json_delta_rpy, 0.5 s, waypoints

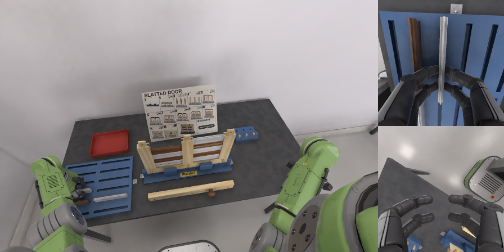R 300 -462 919, -5 -11 -99, -58 82 -6, 25, tips 18 -20 131, 18 20 131, -18 20 130, -18 -20 131. L 465 468 770, -1 1 -100, 100 2 -1, 4, tips 18 11 146, 18 -9 146, -18 -10 146, -18 10 146. Base. Head -9 52. Camera 107 -11 1630, 61 -9 -78, -15 -99 0

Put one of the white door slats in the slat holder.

{"right": {"position": {"x": 0.1, "y": 0.2, "z": 0.1}, "rotation": {"roll": 0.1, "pitch": 0.0, "yaw": 0.0}, "grip": 0.19, "thumb": {"thumb_x": 0.0, "thumb_y": -0.2, "thumb_z": -0.5}, "index": {"index_x": 0.0, "index_y": -0.1, "index_z": 0.1}, "middle": {"middle_x": 0.0, "middle_y": -0.6, "middle_z": 0.0}, "ring": {"ring_x": 0.0, "ring_y": -0.2, "ring_z": 0.1}}, "left": {"position": {"x": 0.4, "y": -0.4, "z": -7.0}, "rotation": {"roll": -0.2, "pitch": -0.4, "yaw": 0.1}, "grip": 0.00, "thumb": {"thumb_x": 0.0, "thumb_y": -15.0, "thumb_z": -8.0}, "index": {"index_x": 0.0, "index_y": 22.7, "index_z": -11.7}, "middle": {"middle_x": 0.0, "middle_y": 21.0, "middle_z": -11.0}, "ring": {"ring_x": 0.0, "ring_y": -22.8, "ring_z": -12.0}}, "base": {"forward": -0.1, "left": -0.2, "turn_left": 0.0}}
